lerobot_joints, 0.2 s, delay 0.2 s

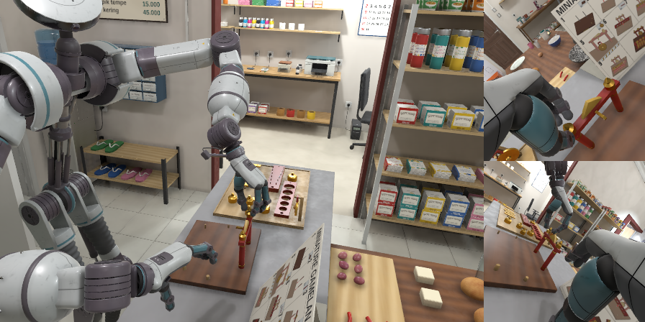R joints 22 50 -2 97 108 -66 -64, 620 -354 994, 22 43 -87, 37 79 48, 119, tips 21 -14 152, 30 130 154, 6 130 154. L joints 117 27 -123 109 50 -50 87, 685 -20 1019, 2 0 -100, -96 28 -2, 19, tips 21 -38 153, 34 -78 155, 9 -78 155. Torso joints 544. Base. Camera 909 -969 1620, -24 88 -41, 96 28 4
{"right_j1.pos": 22.1, "right_j2.pos": 50.4, "right_j3.pos": -2.5, "right_j4.pos": 97.2, "right_j5.pos": 108.3, "right_j6.pos": -66.3, "right_j7.pos": -63.9, "right_grip.pos": 100, "right_thumb_x.pos": 21.3, "right_thumb_y.pos": -13.6, "right_thumb_z.pos": 151.9, "right_index_x.pos": 29.9, "right_index_y.pos": 129.6, "right_index_z.pos": 153.6, "right_middle_x.pos": 5.8, "right_middle_y.pos": 130.3, "right_middle_z.pos": 154.5, "left_j1.pos": 117.4, "left_j2.pos": 27.0, "left_j3.pos": -123.4, "left_j4.pos": 109.4, "left_j5.pos": 49.8, "left_j6.pos": -50.1, "left_j7.pos": 87.1, "left_grip.pos": 16, "left_thumb_x.pos": 21.4, "left_thumb_y.pos": -38.3, "left_thumb_z.pos": 153.5, "left_index_x.pos": 33.9, "left_index_y.pos": -78.0, "left_index_z.pos": 155.1, "left_middle_x.pos": 8.9, "left_middle_y.pos": -78.1, "left_middle_z.pos": 155.0, "t1.pos": 543.9, "forward.pos": 0.0, "left.pos": 0.0, "turn_left.pos": 0.0}

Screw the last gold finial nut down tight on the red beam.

{"right_j1.pos": 22.1, "right_j2.pos": 50.3, "right_j3.pos": -2.6, "right_j4.pos": 97.2, "right_j5.pos": 108.2, "right_j6.pos": -66.2, "right_j7.pos": -63.9, "right_grip.pos": 100, "right_thumb_x.pos": 21.2, "right_thumb_y.pos": -13.5, "right_thumb_z.pos": 151.9, "right_index_x.pos": 30.0, "right_index_y.pos": 129.5, "right_index_z.pos": 153.6, "right_middle_x.pos": 5.7, "right_middle_y.pos": 130.2, "right_middle_z.pos": 154.5, "left_j1.pos": 113.2, "left_j2.pos": 17.0, "left_j3.pos": -117.5, "left_j4.pos": 102.8, "left_j5.pos": 62.1, "left_j6.pos": -83.9, "left_j7.pos": 125.4, "left_grip.pos": 16, "left_thumb_x.pos": 21.5, "left_thumb_y.pos": -38.7, "left_thumb_z.pos": 153.5, "left_index_x.pos": 33.9, "left_index_y.pos": -78.0, "left_index_z.pos": 155.1, "left_middle_x.pos": 8.9, "left_middle_y.pos": -78.2, "left_middle_z.pos": 155.0, "t1.pos": 544.6, "forward.pos": 0.0, "left.pos": 0.1, "turn_left.pos": 0.0}
